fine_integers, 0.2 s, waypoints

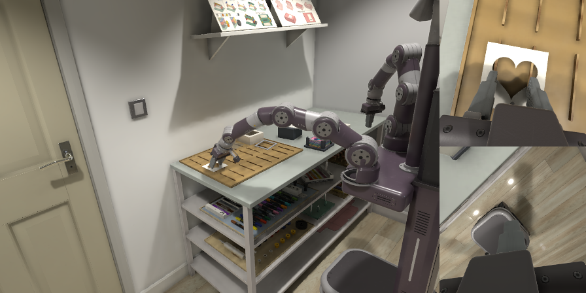R 270 -372 914, 9 -5 -99, -48 -88 0, 0. L 689 387 833, 56 -1 -83, -1 -100 0, 44. Base. Camera -349 1191 1445, 72 -58 -37, -65 -75 -8
27017,-37173,91441,30182,-7733,1603,0,68856,38678,83331,30015,-192,9222,4449,0,0,0

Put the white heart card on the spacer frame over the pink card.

26992,-37231,91424,30180,-7672,1621,0,68810,37851,83214,30065,-202,9081,4455,-47,73,0
